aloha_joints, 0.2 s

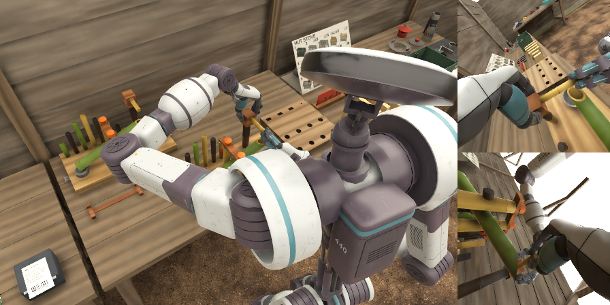R joints -12 17 -9 121 -30 30 -5, 499 -94 1002, 99 17 2, -14 70 71, 7, tips 22 43 153, 30 72 154, 5 68 155. L joints 77 32 -76 100 82 -59 -18, 628 -71 1007, -1 -1 -100, -18 98 -1, 38, tips 22 -28 153, 30 -86 155, 6 -86 154. Torso joints 552. Base. Camera -297 423 1985, 60 -26 -76, -39 -92 1
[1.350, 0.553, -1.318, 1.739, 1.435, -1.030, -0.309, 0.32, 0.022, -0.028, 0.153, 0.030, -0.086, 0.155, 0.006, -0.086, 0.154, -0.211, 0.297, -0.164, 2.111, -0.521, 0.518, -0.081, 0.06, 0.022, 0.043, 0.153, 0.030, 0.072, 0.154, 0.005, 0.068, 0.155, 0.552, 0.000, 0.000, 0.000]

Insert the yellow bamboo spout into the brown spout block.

[1.350, 0.553, -1.318, 1.739, 1.435, -1.031, -0.310, 0.19, 0.024, -0.053, 0.146, 0.030, -0.069, 0.150, 0.007, -0.077, 0.151, -0.211, 0.296, -0.164, 2.112, -0.521, 0.517, -0.082, 0.00, 0.020, 0.053, 0.150, 0.030, 0.068, 0.152, 0.006, 0.062, 0.152, 0.552, 0.000, 0.000, 0.000]
